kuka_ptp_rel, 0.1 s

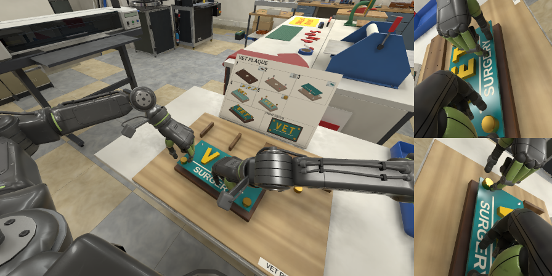R joints 91 17 -101 118 57 -53 53, 350 95 71, 1 1 -100, 48 87 1, 18, tips 15 23 124, 15 70 125, 6 44 75, -10 40 66, -21 39 60. L joints 70 73 -73 110 113 -66 -54, 390 254 86, 1 0 -100, -9 100 0, 21, tips 15 -22 124, 15 -72 126, 7 -44 74, -10 -40 66, -22 -39 60. Torso joints 406. Base. Camera 94 35 529, 65 29 -70, 40 -92 0

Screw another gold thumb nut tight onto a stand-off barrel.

R: GRIP(25.1)
R: SET_index({index_x -1.0, index_y 1.6, index_z -0.2})
L: PTP_REL {A1 0.03, A2 0.88, A3 0.12, A4 1.25, A5 -1.18, A6 1.48, A7 3.38}
L: GRIP(20.0)
